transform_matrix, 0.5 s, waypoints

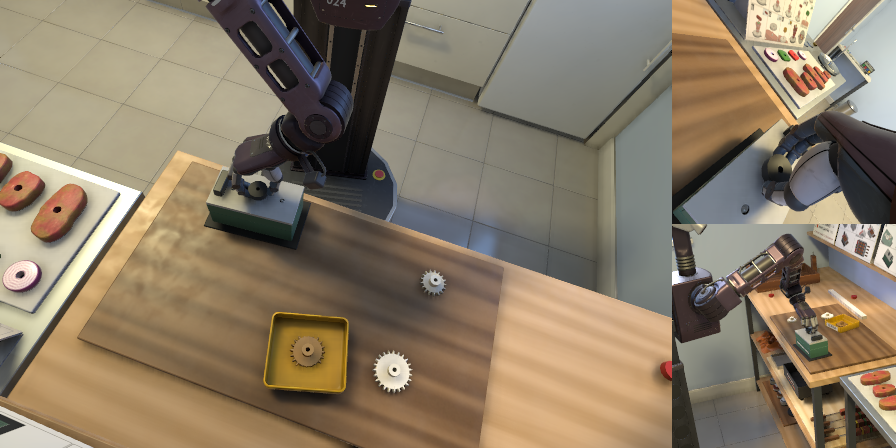R 461 -119 100, 0 0 -100, 6 -100 0, 24, tips 13 20 104, 20 57 105, 5 57 105, -8 34 48, -18 34 43. Base. Camera 818 -14 665, -48 4 -88, -8 99 9
matrix: 0.998 0.063 0.000 0.461 0.063 -0.998 -0.005 -0.119 0.000 0.005 -1.000 0.100; gripper: 0.024; thumb: 0.013 0.020 0.104; index: 0.020 0.057 0.105; middle: 0.005 0.057 0.105; ring: -0.008 0.034 0.048; little: -0.018 0.034 0.043
base: 0.000 0.000 0.000

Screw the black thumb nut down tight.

matrix: 0.998 0.065 -0.001 0.461 0.065 -0.998 -0.004 -0.119 -0.002 0.003 -1.000 0.099; gripper: 0.033; thumb: 0.013 0.015 0.104; index: 0.020 0.062 0.105; middle: 0.005 0.063 0.105
